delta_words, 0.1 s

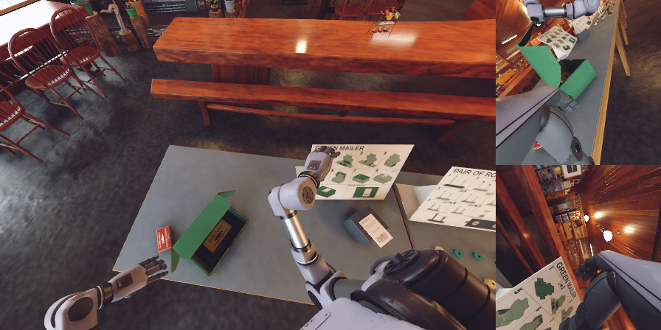R 275 530 295, 70 67 24, 12 -44 89, 79, tips 15 0 124, 25 93 125, 5 94 125, -15 94 122, -38 92 108. L -368 754 -73, 2 100 1, -83 2 -56, 96, tips 15 12 123, 26 -104 125, 5 -106 125, -16 -106 122, -39 -101 104. Base. Head -32 61. Camera 1621, 0 87 49, 100 0 0

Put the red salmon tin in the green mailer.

R right 0 tipaway 0 open 1t500500500i500500500m500500500r500501500l500500500 L right 1 tipaway 0t500500501i500498498m500500500r500500500l500498500 B524508449
